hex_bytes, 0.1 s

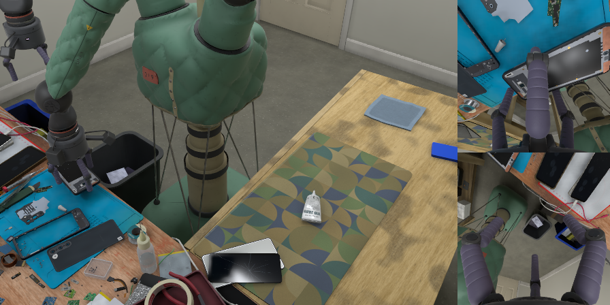R -497 570 991, 0 100 0, -90 0 -44, 102. L -377 746 787, 1 100 0, -68 0 73, 86. Camera 790, 0 64 76, 100 0 0

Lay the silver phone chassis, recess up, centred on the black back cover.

8008008008008008000008017F37FE800800800354
